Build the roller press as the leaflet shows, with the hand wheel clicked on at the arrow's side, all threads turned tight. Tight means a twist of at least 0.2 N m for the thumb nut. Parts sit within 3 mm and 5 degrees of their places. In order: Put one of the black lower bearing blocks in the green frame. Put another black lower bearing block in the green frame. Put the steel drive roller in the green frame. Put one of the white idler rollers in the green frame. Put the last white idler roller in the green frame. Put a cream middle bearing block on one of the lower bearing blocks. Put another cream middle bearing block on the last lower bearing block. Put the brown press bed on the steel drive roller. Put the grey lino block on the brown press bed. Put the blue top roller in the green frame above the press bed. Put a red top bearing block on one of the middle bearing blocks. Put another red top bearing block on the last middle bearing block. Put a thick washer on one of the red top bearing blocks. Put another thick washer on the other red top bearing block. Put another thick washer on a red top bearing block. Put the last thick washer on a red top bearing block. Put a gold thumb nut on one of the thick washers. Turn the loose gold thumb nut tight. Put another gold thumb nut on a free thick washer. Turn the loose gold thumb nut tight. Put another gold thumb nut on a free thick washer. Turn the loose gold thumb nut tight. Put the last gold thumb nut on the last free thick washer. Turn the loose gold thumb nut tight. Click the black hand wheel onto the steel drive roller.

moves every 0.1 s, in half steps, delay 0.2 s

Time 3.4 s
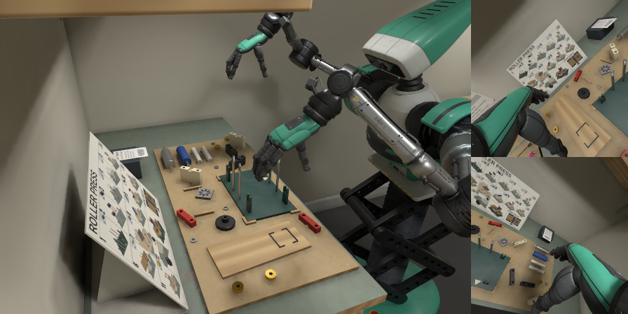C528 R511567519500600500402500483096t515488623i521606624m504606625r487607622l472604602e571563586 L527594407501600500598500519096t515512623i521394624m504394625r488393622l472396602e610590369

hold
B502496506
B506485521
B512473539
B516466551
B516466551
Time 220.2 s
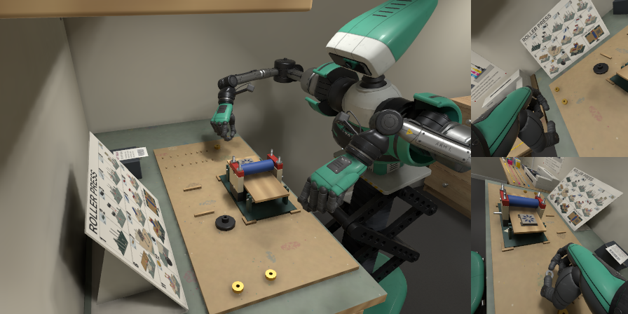C528 R497632529522597491457501410005t518532607i518559608m507545563r490543556l478542551e556585611 L547607387500600500593500536012t517472607i517434608m507457574r490460566l479461559e648584371

R562464402e453478472
R562462402e448466465
R562462402
R562464402
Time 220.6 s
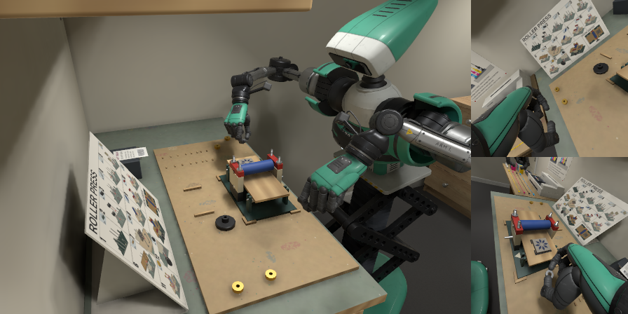C528 R511624506522597491457501410005t518532607i518559608m507545563r490543556l478542551e549583607 L547607387500600500593501536012t517472607i517434608m507457574r490460566l479461559e648584371

R562466402 L500498500
R559472408
R540490440
R516508476
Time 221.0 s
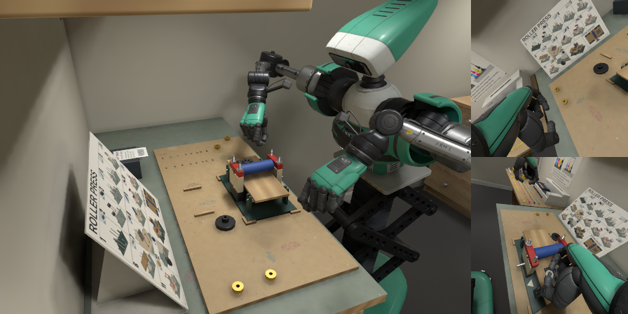C528 R524616485522597491457501410005t518532607i518559608m507545563r490543556l478542551e537575595 L547607387500600500593500536012t517472607i517434608m507457574r490460566l479461559e648584371

R504512498
hold
hold
hold
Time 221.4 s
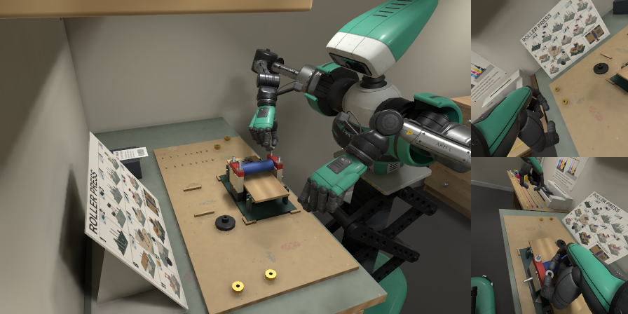C528 R529616477522597491457501410005t518532607i518559608m507545563r490543556l478542551e532572589 L547607387499600500593500536012t517472607i517434608m507457574r490460566l479461559e648584371

R498502501
R498502501500498500500
R496502502
R497502499
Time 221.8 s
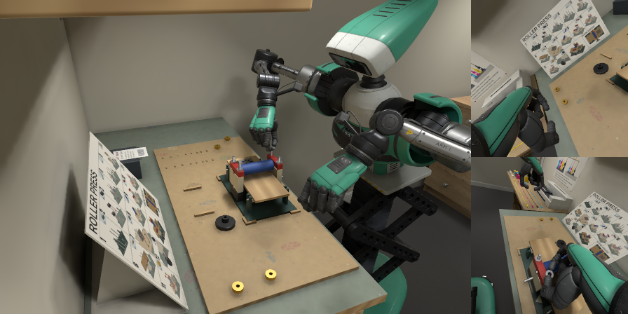C528 R529616477522597490457501410005t518532607i518559608m507545563r490543556l478542551e532572589 L547607387499600500593501536012t517472607i517434608m507457574r490460566l479461559e648584371

hold
R504500498
R504500500t499505497i502493496
R505500502
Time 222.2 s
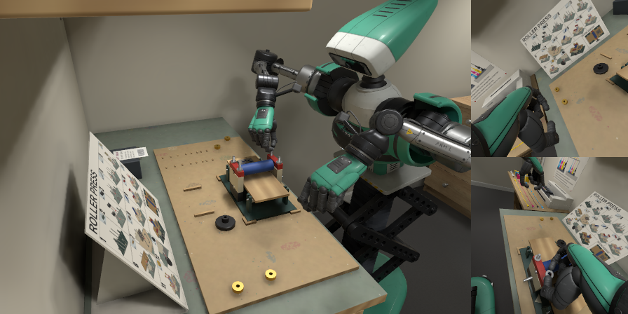C528 R529617477522597490458501409005t518532607i518559608m507545563r490543556l478542551e532573589 L547607387499600500593501536012t517472607i517434608m507457574r490460566l479461559e648584371

R502500504e502494504
hold
R497502503
R496502502
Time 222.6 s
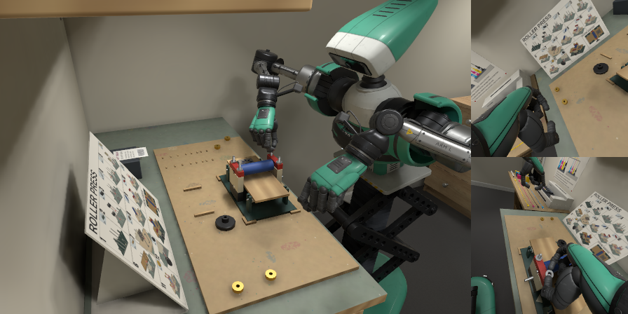C528 R530617477522597491458501409005t517532607i519559608m507545563r490543556l478542551e532572589 L547607387499600500593501536012t517472607i517434608m507457574r490460566l479461559e648584371

R497500499
R498500496
hold
R500500496
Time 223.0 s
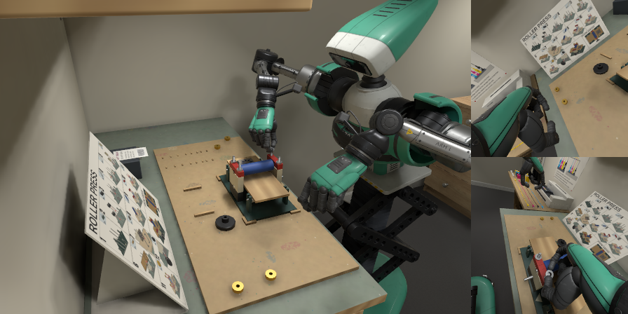C528 R529617478522597491458501409005t517532607i519559608m507545563r490543556l478542551e532572589 L547607387499600500593501536012t517472607i517434608m507457574r490460566l479461559e648584371

R501500497
R502500499
R503502501
R501502502
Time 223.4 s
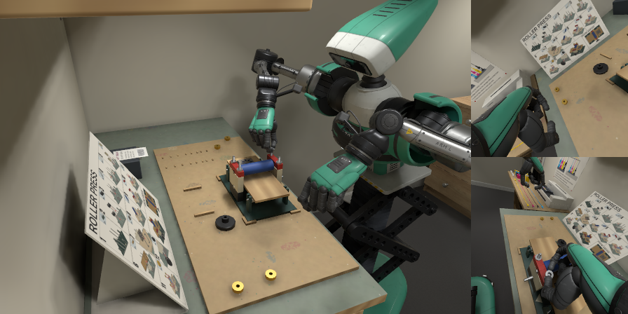C528 R529617477522597491458501409005t517532607i519558608m507545563r490543556l478542551e532572589 L547607387499600500593501536012t517472607i517434608m507457574r490460566l479461559e648584371

hold
R498500501
R499500498
hold
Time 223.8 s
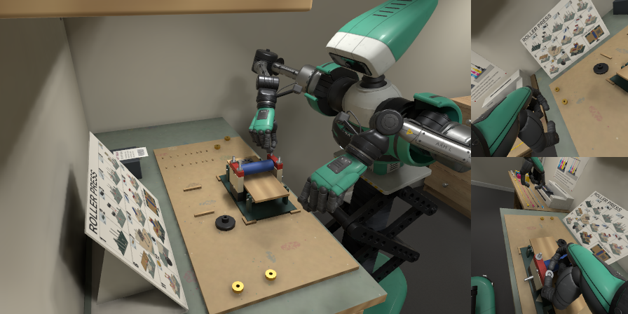C528 R529618478522597490458501409005t517532607i519559608m507545563r490543556l478542551e532572589 L547607387499600500593501536012t517472607i517434608m507457574r490460566l479461559e648584371

hold
R500500500
R500502500
R501506502t501506496i500494497
R501508502
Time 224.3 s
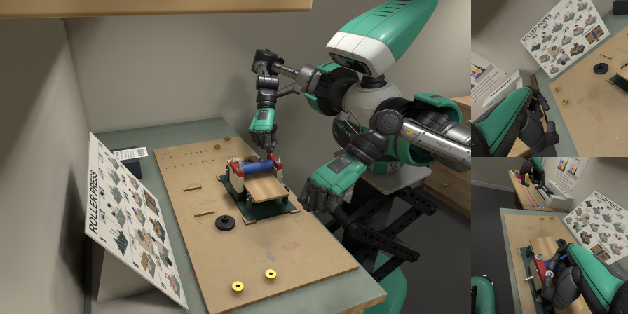C528 R529618477522597490458501409005t517532607i519559608m507545563r490543556l478542551e532572589 L547607387499600500593501536012t517472607i517434608m507457574r490460566l479461559e648584371

R501510502
R500510500
R500510500
R500508500
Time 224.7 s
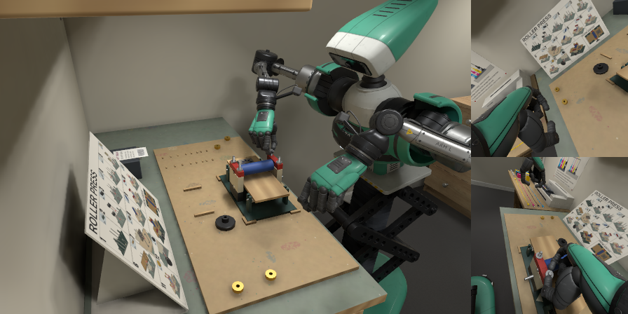C528 R529619478522597491458501409005t518532607i518559608m507545563r490543556l478542551e532573589 L547607387499600500593501536012t517472607i517434608m507457574r490460566l479461559e648584371

R500508500
R500506500
R500506500
hold
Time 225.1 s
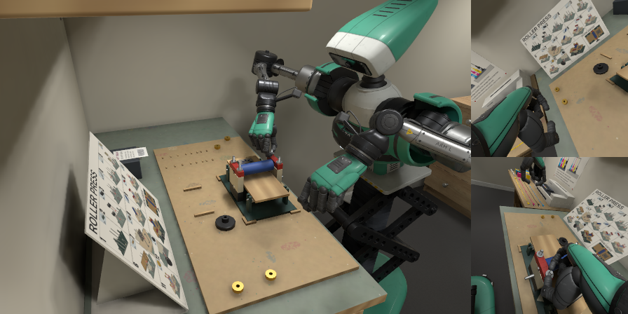C528 R529622478522597491458501409005t518532607i518559608m507545563r490543556l478542551e532574589 L547607387499600500593501536012t517472607i517434608m507457574r490460566l479461559e648584371

hold
hold
Rt500503498i501497498
Rt499500500i500499500
Rt500499500i500501500
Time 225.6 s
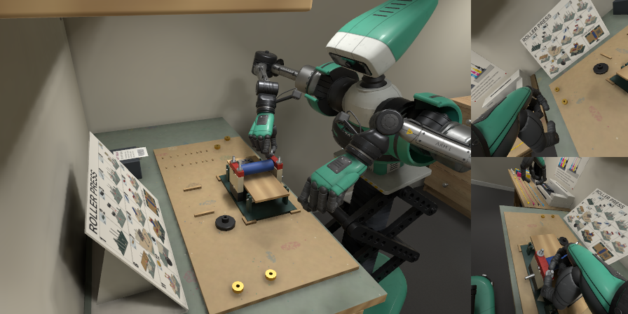C528 R529622478522597491458501409005t518532607i518559608m507545563r490543556l478542551e532574589 L547607387499600500593501536012t517472607i517434608m507457574r490460566l479461559e648584371

Rt500498500i500502500
Rt500497500i499503500
Rt500495500i499507500m500499504r500498504l501498502
Rt500497500m500499506r500499504l500499503
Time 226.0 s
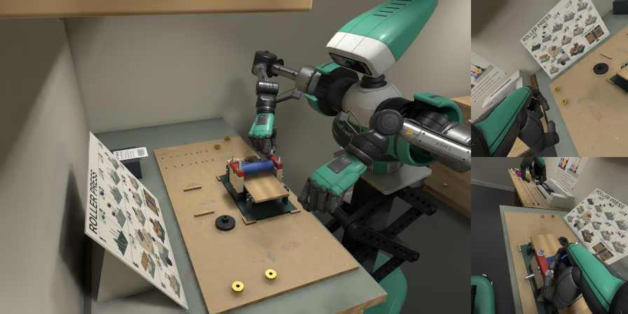C528 R529622478522597491458501409006t518532607i518560608m507545563r490543556l478542551e532574589 L547607387499600500593501536012t517472607i517434608m507457574r490460566l479461559e648584371

Rm500500507r500498507l501498505
Rm500500506l500499503
Rm500500505r500500504
Rt499500500m500499504r500500502l500500502
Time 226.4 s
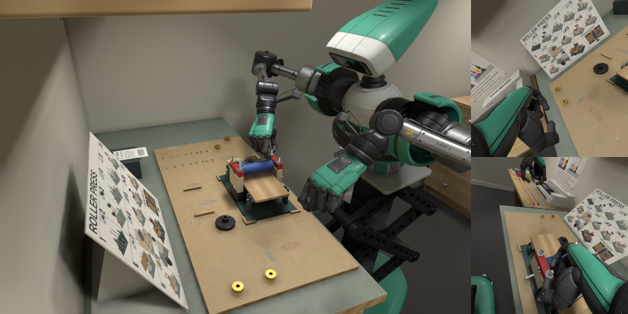C528 R529622478522597491458501409013t518527607i517566608m507544567r490542559l478541553e532574589 L547607387499600500593501536012t517472607i517434608m507457574r490460566l479461559e648584371

Rr500500502
R501482502
R500454500r500500502l500500502
R500426500e506474499
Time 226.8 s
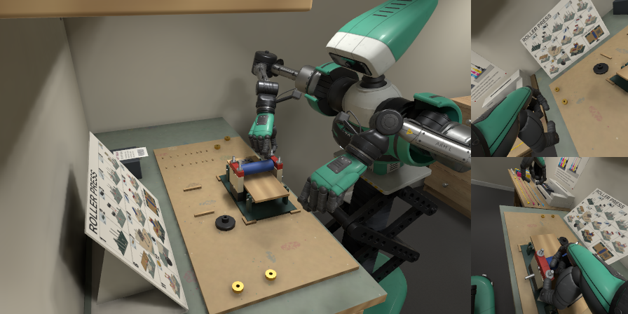C528 R529622478522597491458501409013t517527607i517567608m507543574r490541564l478540557e532574589 L547607387499600500593501536012t517472607i517434608m507457574r490460566l479461559e648584371

R502408499e506464493
R502420499r500499500l501499501
R502458499
hold
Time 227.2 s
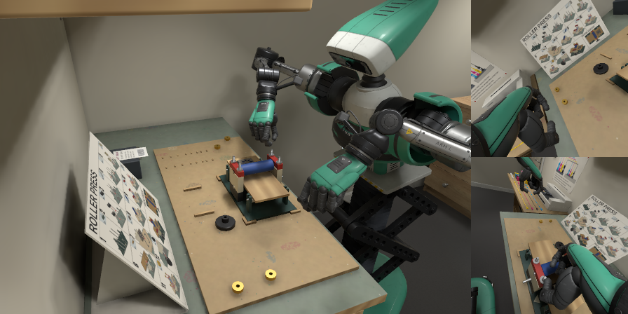C528 R529609478522597490458500409013t517527607i517567608m507543574r490541566l478540559e533569589 L547607387499600500593501536012t517472607i517434608m507457574r490460566l479461559e648584371

hold
hold
Rt500500501i500501502m500500501
Rt501494509i500509511m499501512
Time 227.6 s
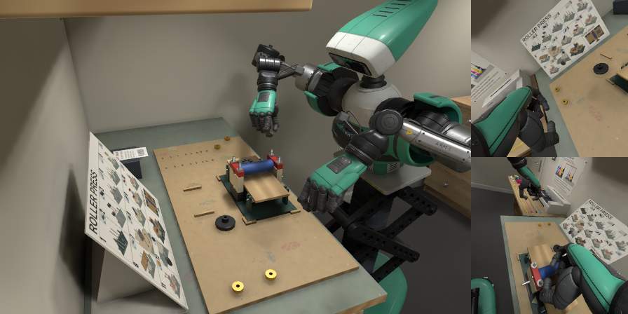C528 R529604478522597490458500409013t517527607i517567608m507543574r490540566l479539560e533568589 L547607387499600500593501536012t517472607i517434608m507457574r490460566l479461559e648584371

Rt502480517i501523517m498513534
Rt501470516i503533513m499544547
Rt498468508i506528505m500558538
Ri506515499m502550517
Rt497489498i504505499
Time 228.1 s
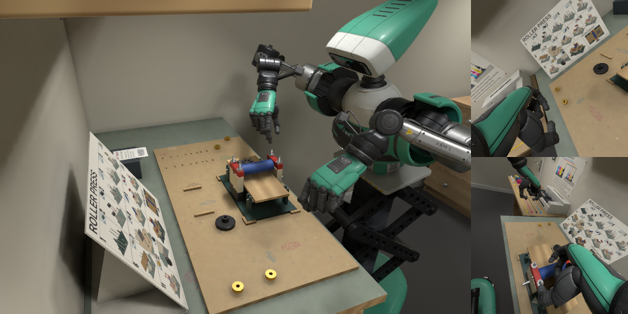C528 R529604478522597490458501409035t519515620i517584623m505547598r490540566l479539560e533568589 L547607387499600500593501536012t517472607i517434608m507457574r490460566l479461559e648584371

Rm501510500
Rm500503500
R492504512498494501500t500506501i500491501m500493500
R478516531499484503500t500511501i500485501m500488499
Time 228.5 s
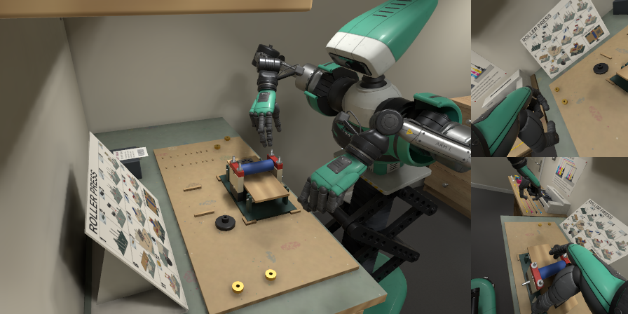C528 R529604478522597490458501409096t515488623i524606624m507605625r490540566l479539560e533568589 L547607387499600500593501536012t517472607i517434608m507457574r490460566l479461559e648584371

R462528558498470505500t500515501i500486501m500489500
R449540578499458509500t500513500i500489500m500489500
R439546591498450510500t500512500i500488500m500488500
R438550594498448510500t500513500i500489500m500488500
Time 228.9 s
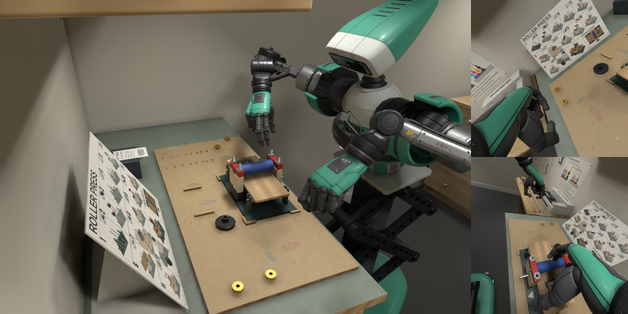C528 R525607484521597492468499405081t515498624i524592625m506595625r490540566l479539560e535572593 L547607387499600500593501536012t517472607i517434608m507457574r490460566l479461559e648584371

R438550594498448512500t500514500i500489500m500488500e519522520
R438550594498448512500t500511500i500495500m500489500e511514511
R436546595498448512500t500503500i500495500m500495500e503512503
R437548596500446511500t500502500i500497500m500496500e497510499
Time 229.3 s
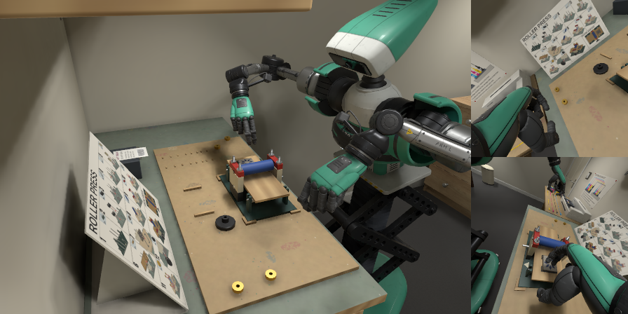C528 R512617503516599497504497400051t515514624i524579626m506582625r490540566l479539560e541580601 L547607387499600500593501536012t517472607i517434608m507457574r490460566l479461559e648584371

R439548596500446511500m500499500
R438550594500446511500t500506499i500496499m500496499r500501498l500500498
R436550595498448512500t499500500i500499500m500499500r500501500l500501500
R436550595498448512500t500504500i500498500m500497500r500500499
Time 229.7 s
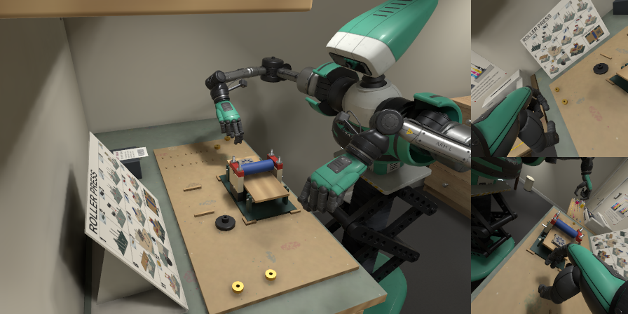C528 R499627523510600500540496409040t515519624i524574626m506575625r490540566l479539560e541583601 L547607387499600500593501536012t517472607i517434608m507457574r490460566l479461559e648584371

R445544584500454511500t500499500i500501500m500501500r500500501l500500501
R459532563501464508500i500501500e475500476
R474518537502476506500t500498500m500501500
R487506516
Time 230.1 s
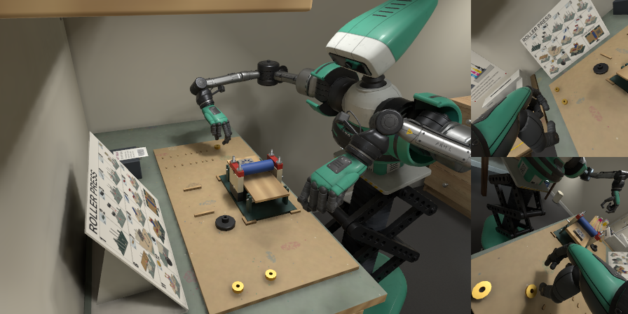C528 R488636540503600500567497426036t515522624i524572625m506572625r490540565l479540559e537585597 L547607387499600500593501536012t517472607i517434608m507457574r490460566l479461559e648584371

hold
hold
hold
R502512499
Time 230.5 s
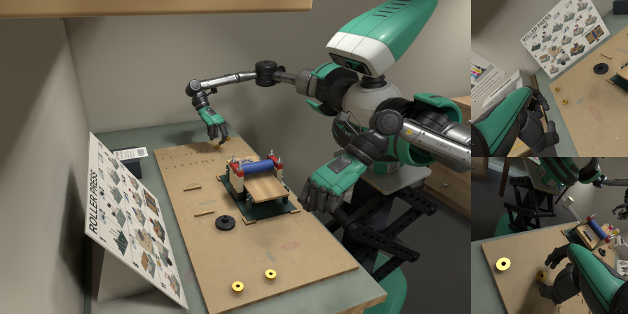C528 R483640547501600500577500436038t515520624i524573625m506573625r490540566l479539560e535585595 L547607387499600500593501536012t517472607i517434608m507457574r490460566l479461559e648584371

R504524498
R504530498
R500526500t500502500i500497500m500498500
R500518500t500508500i500492500m500492500
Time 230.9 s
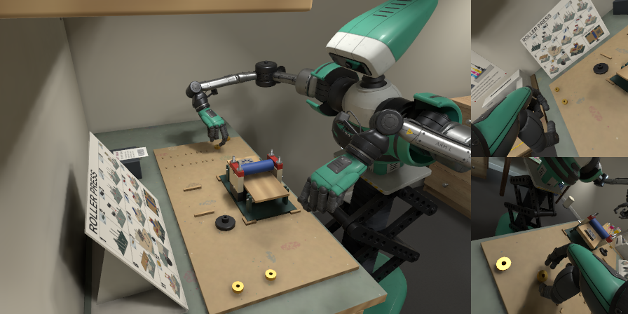C528 R483642547501600501577500436038t515520624i524573625m506573625r490540566l479539560e535585595 L547607387499600500593501536012t517472607i517434608m507457574r490460566l479461559e648584371

R500510500t500512500i500488500m500488500
Rt500508500i500495500m500492500
Rt500504499i500497499m500499499r500500499l500500499
Rt501507498i499496499m500498499r500500497l500500497
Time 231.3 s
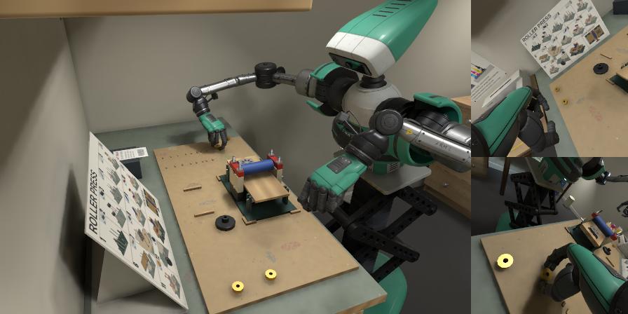C528 R483646547501600501577500436025t515527624i524566626m506566625r490540566l479539560e535587594 L547607387499600500593501536012t517472607i517434608m507457574r490460566l479461559e648584371

Rt501508498i499495499l501500497
Rm500497499r500500497
Rt501508498i499494498m500496498r500500497l501501498
Rt501509498m500495498l500500498
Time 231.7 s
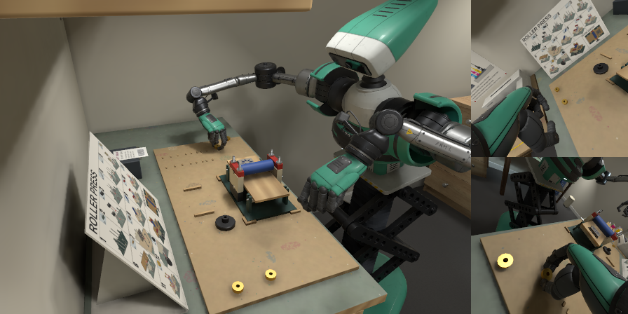C528 R483647547500600501577500436019t515530624i524564626m506564625r490540564l479539557e535587594 L547607387499600500593501536012t517472607i517434608m507457574r490460566l479461559e648584371

Ri499494498r500500497l500500498
R500498500r500500497l500500498
R502488499t501510497l500501498
R502474495r499501497l500501498
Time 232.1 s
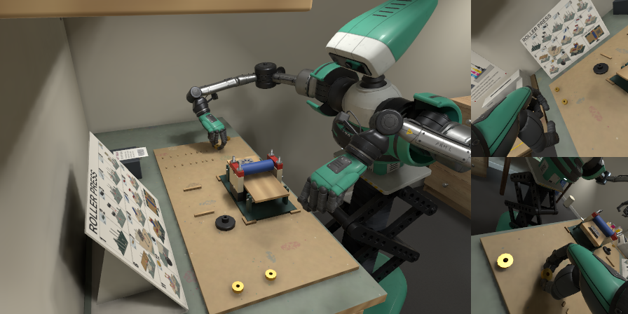C528 R483647547500600501577500436019t515530624i524563625m507563624r491540561l479540555e535587594 L547607387499600500593501536012t517472607i517434608m507457574r490460566l479461559e648584371

R507458466500494500500t501511497i499494499l500501498
R513448434500486500500
R518446403500482500500e469480463
R521448391500480500500r500502499l500501499e465480454
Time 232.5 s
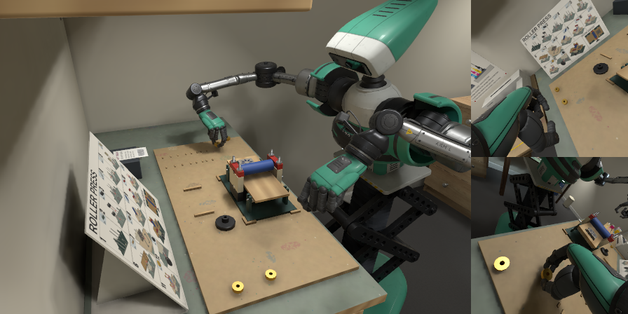C528 R484642545500600501577500437018t515530624i524564625m507563624r490541557l479541552e534586594 L547607387499600500593501536012t517472607i517434608m507457574r490460566l479461559e648584371

R523452386500478500500e460480443
R521452387500478500500e462482436
R521452387500480500500e463480429
R523452386500480500500e464480420
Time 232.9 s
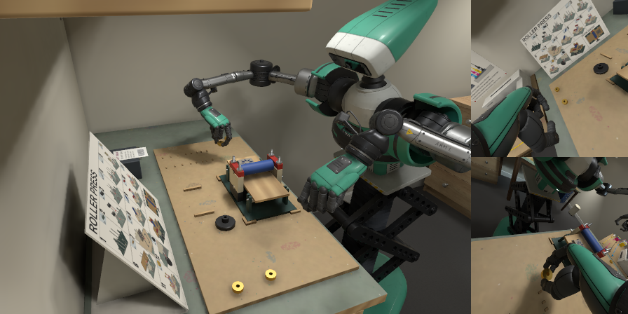C528 R488631523500600501586500449018t515530624i524564626m507563624r490542556l478542551e528582585 L547607387499600500593501536012t517472607i517434608m507457574r490460566l479461559e648584371

R521452387500480500500e467478412
R521454387500478500500e473478405
R522452388498478501500e479476400
R524454388498478501500e488476394
